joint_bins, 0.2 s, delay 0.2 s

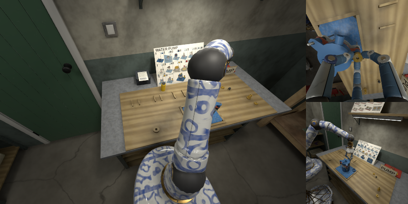R joints 17 31 -33 88 21 67 -12, 442 -311 168, 3 4 -100, 73 -68 -1, 19, tips 0 -17 146, 17 11 146, -13 8 146. Torso joints 524. Base. Camera 14 131 704, 62 -17 -77, -26 -97 0

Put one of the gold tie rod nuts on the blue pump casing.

114 129 110 135 138 123 205 7 128 128 128 128 128 128 128 128 128 128 128 128 128
